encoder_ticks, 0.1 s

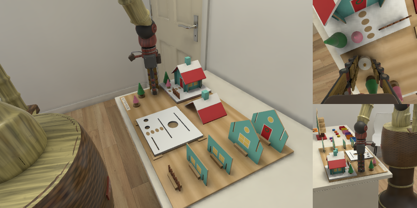R joints -50 31 29 87 0 32 58, 411 460 40, 0 0 -100, -13 -99 0, 35. Torso joints 248. Camera 338 -312 475, 8 82 -57, 98 -17 -11
1475,2403,2379,3036,2046,2415,2707,35,248

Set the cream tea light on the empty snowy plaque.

1475,2396,2377,3040,2046,2421,2706,27,248
